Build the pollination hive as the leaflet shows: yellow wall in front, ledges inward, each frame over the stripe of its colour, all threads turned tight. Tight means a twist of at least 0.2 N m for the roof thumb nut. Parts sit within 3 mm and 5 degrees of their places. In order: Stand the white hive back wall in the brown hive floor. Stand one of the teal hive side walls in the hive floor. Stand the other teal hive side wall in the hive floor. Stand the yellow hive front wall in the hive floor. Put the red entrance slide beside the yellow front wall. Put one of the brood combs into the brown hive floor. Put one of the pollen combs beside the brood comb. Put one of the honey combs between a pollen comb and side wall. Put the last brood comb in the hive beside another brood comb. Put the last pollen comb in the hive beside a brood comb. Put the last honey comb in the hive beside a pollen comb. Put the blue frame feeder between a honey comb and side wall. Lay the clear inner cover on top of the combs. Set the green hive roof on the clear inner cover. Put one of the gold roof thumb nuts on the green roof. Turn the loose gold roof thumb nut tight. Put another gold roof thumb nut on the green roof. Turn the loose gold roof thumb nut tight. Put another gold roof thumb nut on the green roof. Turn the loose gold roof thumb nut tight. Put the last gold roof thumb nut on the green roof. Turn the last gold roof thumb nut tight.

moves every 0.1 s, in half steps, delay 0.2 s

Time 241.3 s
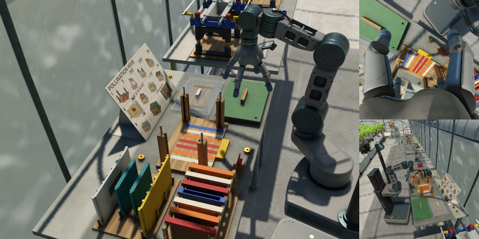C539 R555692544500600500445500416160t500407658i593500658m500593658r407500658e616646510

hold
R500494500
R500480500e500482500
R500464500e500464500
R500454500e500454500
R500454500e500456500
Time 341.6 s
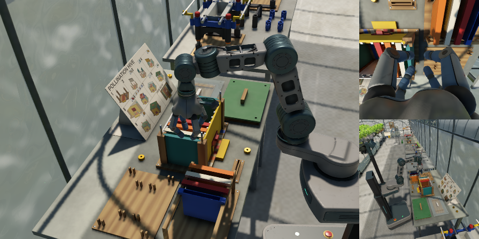C539 R499709486500600500410500456039t500471658i530500658m500529657r471500658e571636491

R528528394
R528532394
R526542401
R523550413
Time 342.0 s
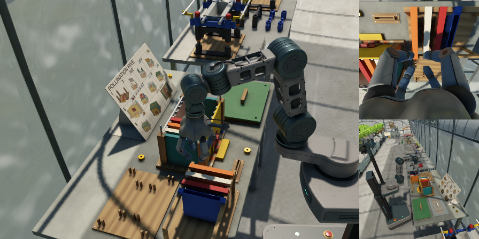C539 R505714463500600500410500456039t500471658i530500658m500529657r471500658e573635483

R516550444
R508542473
R503524490
hold
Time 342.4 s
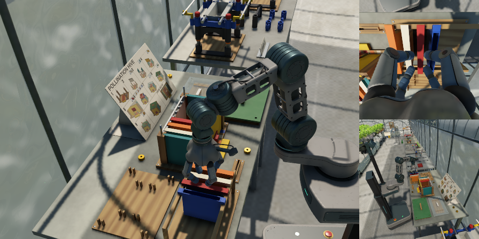C539 R509724450500600500410500456039t500471658i530500658m500529657r471500658e571635477

hold
hold
hold
hold
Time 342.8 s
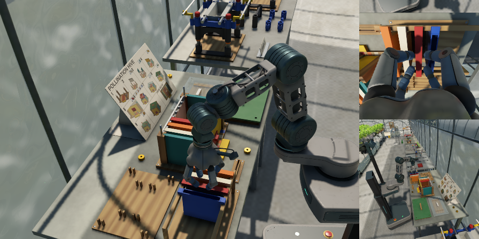C539 R509725450500600500410500456039t500471658i530500658m500529657r471500658e571635477

R501512502
R501524502t500507500i493500500m500494500r507500500
R500530500t500513500i487500500m500488500r513500500
R502528499t500513500i487500500m500488500r513500500
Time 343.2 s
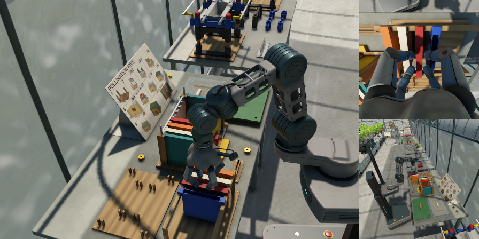C539 R509728450500600500410500456037t500472658i529500658m500528658r472500658e570635477

R502516499t500509500i487500500m500488500r512500500
Rt500507499i493500499m500494499r507500499
Rt500504499i495500498m500497499r503500499
Rt500514492i480500488m500481489r519500489
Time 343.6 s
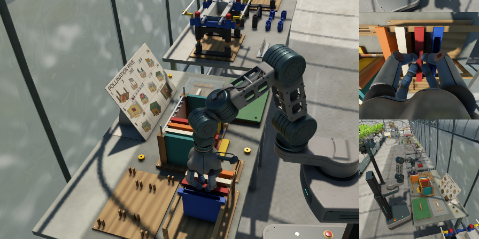C539 R509730450500600500410500456019t500482659i520500660m500520659r482500659e569636476

R500508500t500523486i466500478m500468479r532500478
R500492500t500527482i461500472m500462473r538500473
R500468500t500531480i456500467m500458468r542500468
R498430501t500532479i455500465m500456466r543500466
R501402502t500532478i455500464r544500465
R499390507m500456465
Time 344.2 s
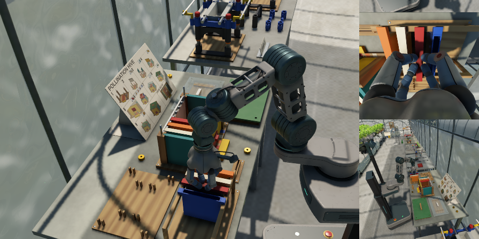C539 R509726450500600500410500456019t500482659i519500659m500520659r482500659e572635477

R497388514e514498514
R497392529
R496400549
R494412569
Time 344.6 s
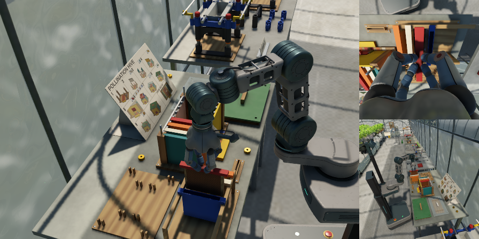C539 R509703452500600500410500456019t500482659i519500659m500520659r482500659e576634480

R490426586
R488444598
R488458604
R489470610
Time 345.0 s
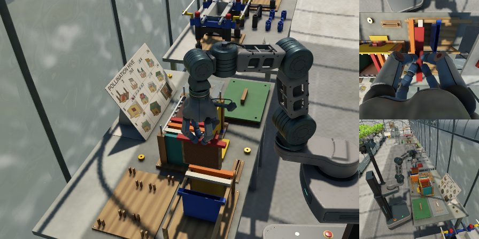C539 R507685468500600500410500456019t500482659i519500659m500520659r482500659e576634485

R490476612
R488482613
R488486613
R489490615
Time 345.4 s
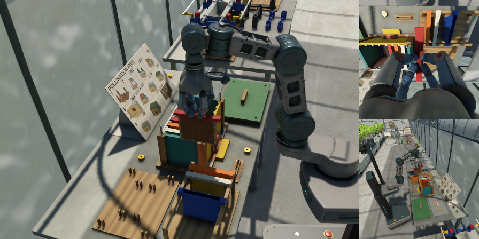C539 R505679491500600499410500456019t500482659i519500659m500520659r482500659e573635492

R490494614
R490504612
R488516609
R491536601
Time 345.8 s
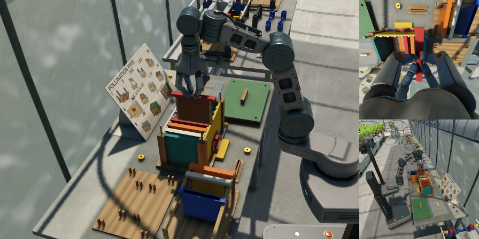C539 R503677515500600499410500456019t500482659i519500659m500520659r482500659e568638502

R494550587
R496550558
R497542529
R499524509
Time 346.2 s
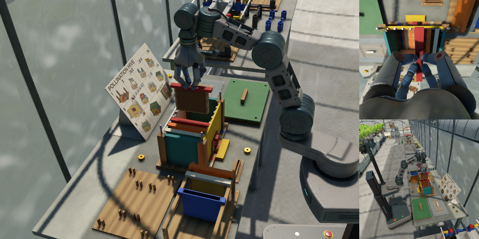C539 R501686535500600499410500456019t500482659i519500659m500520659r482500659e565641511

hold
hold
R500498500
R500500500
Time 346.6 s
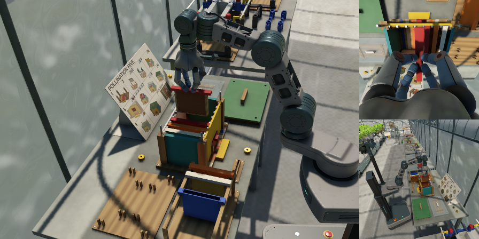C539 R501690537500600500410500456019t500482659i519500659m500520659r482500659e566641511

R500512500
R500530500
R502552499
R502570499
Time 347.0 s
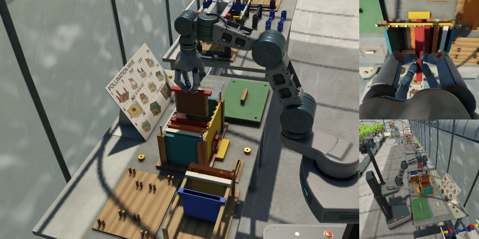C539 R501693538500600500410500456019t500482659i519500659m500520659r482500659e567640511

R500580500
R500582500e505502511
R500578500
R503570501
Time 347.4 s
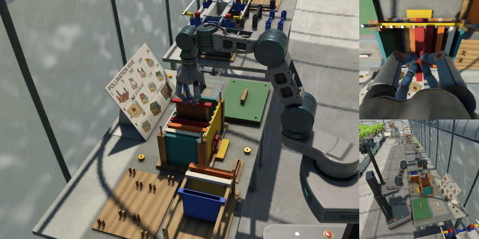C539 R501709537500600500410500456019t500482659i519500659m500520659r482500659e568640512

R502552499
R499536498i455500465m500456466
R500524500t500523485i465500475m500466476r534500476
R500518500t500506494i487500491m500487491r512500491
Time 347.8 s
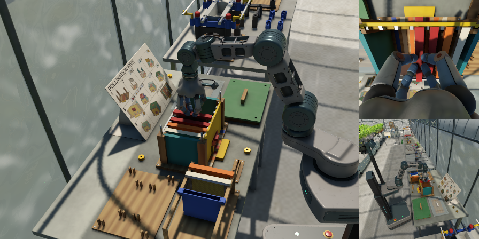C539 R501721538500600500410500456019t500482659i519500659m500520659r482500659e567641513

Rt500494499i504500498m500504499r495500499
Rt500492500i506500499m500506499r492500499
Rt500491501i507500500m500507500r491500500
Rt500496501
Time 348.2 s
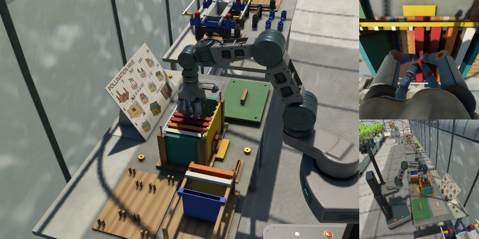C539 R501724538500600500410500456024t500478657i521500657m500521657r479500657e567641514

R500498500t500496500i505500500m500505500r494500500
R500482500i504500500r497500500
R500464496
R504444479500498500500i501500500
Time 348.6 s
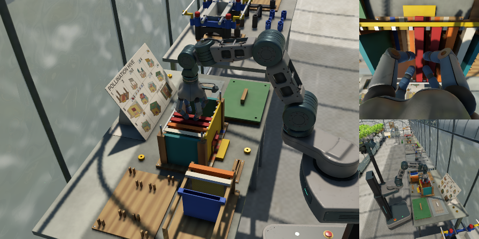C539 R501722538500600500410500456037t500472658i528500657m500528657r471500657e567641513

R508434456
R512438428500496500500
R514452408500494500500
R517468398499494498500
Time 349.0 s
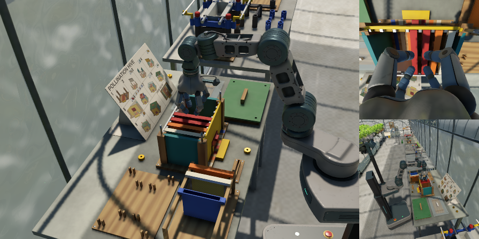C539 R502710529499600500411499455039t500471657i529500657m500529657r471500657e572638508

R518482396499496498500
R519492393499496498500
R521500392
R522510394
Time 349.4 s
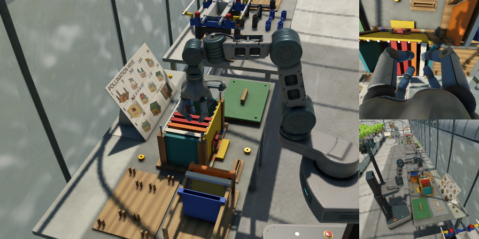C539 R506705507500600500412500452039t500471657i529500657m500529657r471500657e578635499

R522522396
R525536401500502500500
R524546406500506500500e508498482
R522558417498506501500
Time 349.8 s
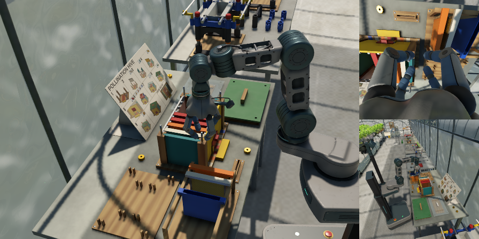C539 R511710484500600501412500452039t500471657i529500657m500529657r471500657e582633492

R520564433497506499500
R514558455
R507544475498502501500
R504524494
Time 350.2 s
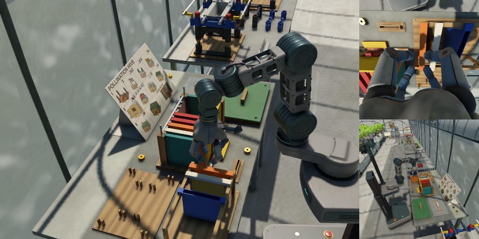C539 R515722470500600500411500455039t500471657i529500657m500529657r471500657e580634488

hold
hold
hold
hold
hold
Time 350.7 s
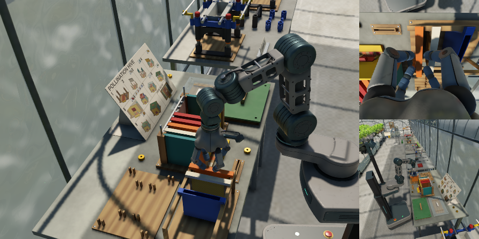C539 R515725469500600500410500456039t500471657i529500657m500529657r471500657e580634488

R498498501
hold
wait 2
R500512500
R502524499t500506500i494500500m500495500r505500500
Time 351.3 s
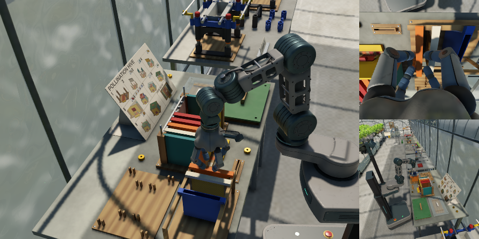C539 R515725469500600500410500456039t500471657i529500657m500529657r471500657e580634488

R502530499t500512500i488500500m500489500r511500500
R502528499500502500500t500512500i488500500m500489500r511500500
R500518500t500512500i488500500m500489500r511500500
Rt500506500i495500500m500495500r505500500
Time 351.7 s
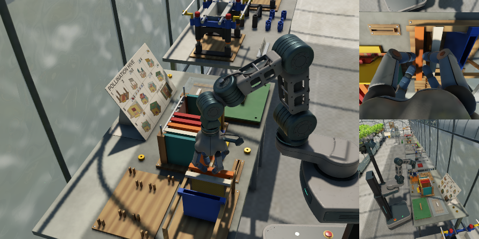C539 R516731469500600500410500456022t500480658i520500658m500521657r479500657e578634488

Rt500501499i493500499m500497500r505500500
Rt500509495i488500494m500489495r509500495
R498508501t500520489i472500483m500473484r526500485
R500492500t500530481i459500469m500460470r539500471
R500470500t500532479i455500465m500457466r542500467
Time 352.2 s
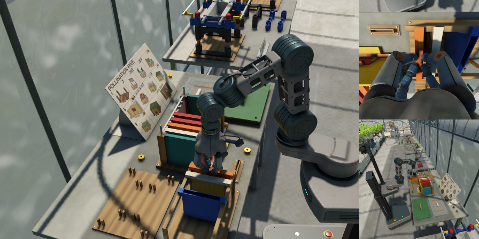C539 R516730469500600500410499457019t500481658i519500659m500520658r481500658e578634488

R500436500
R500408500
R499396503
R497392508
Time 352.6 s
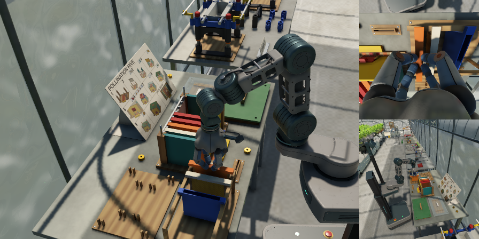C539 R516721469500600500410500457019t500482658i519500659m500519658r482500658e582633489

R497394519
R494398533
R491406551502498499500
R488416565
